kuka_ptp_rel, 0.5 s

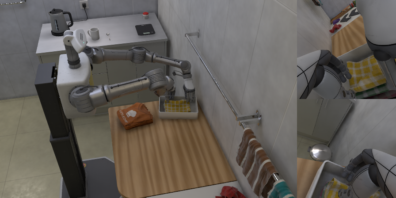R joints 99 14 -123 85 60 -14 60, 630 161 77, -2 -7 -100, 47 88 -7, 26, tips 15 30 134, 25 72 136, 6 72 135, -11 72 131. L joints 68 32 -61 51 111 -65 -68, 761 134 77, -1 -7 -100, -6 100 -6, 26, tips 15 -29 134, 25 -71 135, 7 -72 135, -12 -72 131. Torso joints 762. Base. Camera 237 -1408 1400, 12 76 -63, 98 -18 -3

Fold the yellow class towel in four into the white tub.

R: PTP_REL {A1 -0.25, A2 0.38, A3 0.28, A4 0.39, A5 -0.60, A6 -0.32, A7 0.16}
R: GRIP(26.0)
L: PTP_REL {A1 0.51, A2 0.08, A3 -1.67, A4 0.17, A5 1.36, A6 0.95, A7 -0.04}
L: GRIP(26.1)
